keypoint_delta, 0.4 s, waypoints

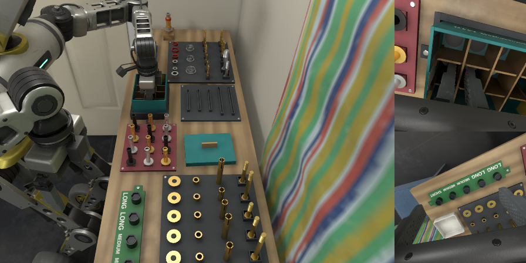R -221 507 352, 0 100 0, 17 0 99, 110. L -139 733 847, 0 100 0, -4 0 100, 14. Base. Camera 777, 3 72 69, 100 -4 0

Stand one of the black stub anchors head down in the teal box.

R500500500 L500478500500499500500499500 B500500500
